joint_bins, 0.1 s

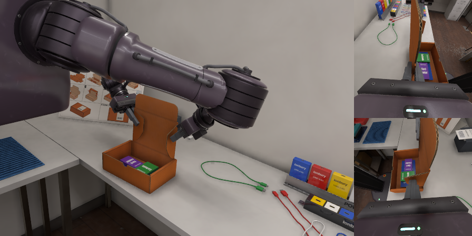R joints 63 55 -77 89 -62 26 29, 481 -147 971, -9 69 -71, 100 9 -4, 0. L joints 55 44 -72 83 -53 25 33, 503 55 957, -5 -82 -58, -100 3 4, 7. Torso joints 821. Base. Camera -207 -679 1387, 74 57 -37, 63 -77 8

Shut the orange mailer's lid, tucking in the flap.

125 131 129 134 133 125 128 7 126 131 129 133 131 124 127 0 128 128 128 128
